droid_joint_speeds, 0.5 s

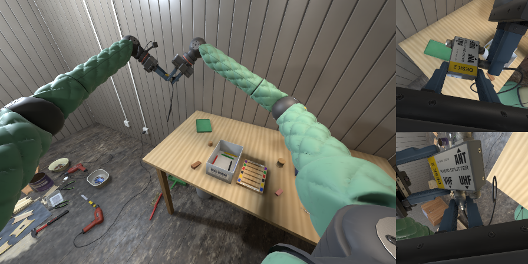R joints 80 43 -57 86 105 -78 56, 916 -191 454, 17 68 -71, -17 -69 -70, 17. L joints 91 6 -69 49 115 -83 121, 979 -176 460, -17 -68 -71, -97 24 0, 50. Torso joints 754. Camera 150 -37 687, 74 -30 -60, -37 -93 0

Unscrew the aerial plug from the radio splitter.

[-0.32, 0.07, 0.27, 0.08, 0.31, 0.46, -0.23, 0.71, -0.26, 0.08, 0.27, 0.10, 0.30, 0.24, -0.15, 0.64, -0.002]
